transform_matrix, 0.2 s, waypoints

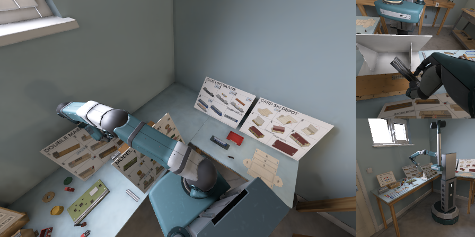R 528 265 238, 13 -51 -85, -96 15 -24, 11, tips 17 24 107, 19 57 108, 7 44 67. Base. Camera 4 132 858, 53 -34 -78, -54 -84 0
matrix: -0.252 -0.959 0.130 0.528 -0.848 0.154 -0.507 0.265 0.466 -0.238 -0.852 0.238; gripper: 0.011; thumb: 0.017 0.024 0.107; index: 0.019 0.057 0.108; middle: 0.007 0.044 0.067
base: 0.000 0.000 0.000

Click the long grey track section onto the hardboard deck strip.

matrix: -0.119 -0.982 0.144 0.547 -0.908 0.049 -0.417 0.267 0.403 -0.180 -0.897 0.214; gripper: 0.000; thumb: 0.017 0.026 0.105; index: 0.020 0.051 0.105; middle: 0.007 0.044 0.066
